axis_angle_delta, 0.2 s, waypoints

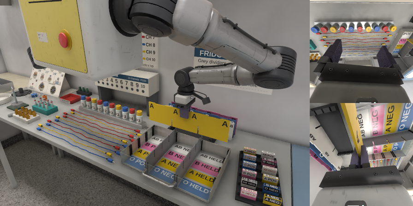R 356 -144 187, 1 -2 -100, -100 -7 0, 4. L 393 369 310, 6 -6 -100, -6 -100 6, 94. Base. Camera -354 -528 609, 72 56 -41, 61 -79 -1

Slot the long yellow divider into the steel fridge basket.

right position: -5.1 -0.8 0.9; rotation: -0.56 -0.20 0.80 0.4; gripper: 0.0
left position: 0.0 0.0 0.0
base: 0.0 0.0 0.0
